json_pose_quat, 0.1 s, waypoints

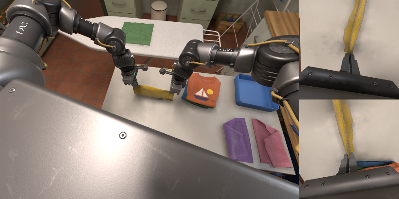R 490 38 896, 1 11 -99, 99 16 3, 4. L 459 244 894, 5 -17 -98, -99 -16 -2, 4. Base. Camera 108 23 1529, 41 16 -90, 36 -93 0
{"right": {"position": [0.490, 0.038, 0.896], "rotation": [0.033, -0.645, -0.762, -0.044], "gripper": 0.004}, "left": {"position": [0.459, 0.244, 0.894], "rotation": [0.049, 0.756, -0.648, 0.075], "gripper": 0.004}, "base": [0.000, 0.000, 0.000]}

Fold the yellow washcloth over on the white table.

{"right": {"position": [0.482, 0.036, 0.889], "rotation": [0.043, -0.647, -0.761, -0.035], "gripper": 0.000}, "left": {"position": [0.450, 0.244, 0.888], "rotation": [0.060, 0.760, -0.643, 0.067], "gripper": 0.000}}
